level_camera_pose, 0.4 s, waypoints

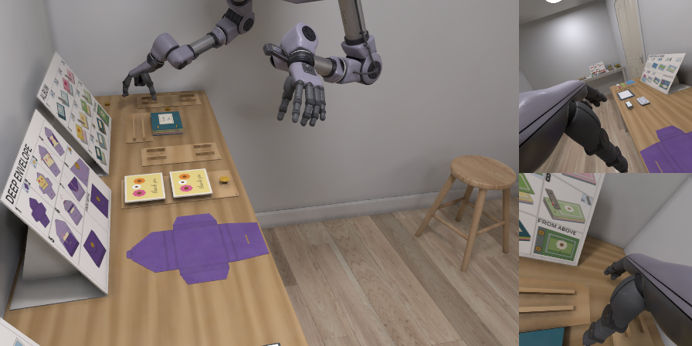R -432 676 1717, -4 100 -6, -96 -2 26, 96, tips 16 -12 123, 26 105 124, 5 107 126, -11 40 66, -27 37 60. L 84 452 1036, -24 87 -42, -32 34 88, 96, tips 15 12 123, 26 -105 124, 5 -106 125, -16 -106 122, -40 -102 103. Base. Camera 752, 1 50 86, 100 -3 0
R392669679496600494404498526096t500500500i500500500m500500500r500500500l500500500 L521613509476587458468534588096t500500500i500500500m500500500r500500500l500500500 B500500500

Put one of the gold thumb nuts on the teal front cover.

R383665685478598499402478502071t499520502i498484501m500487500
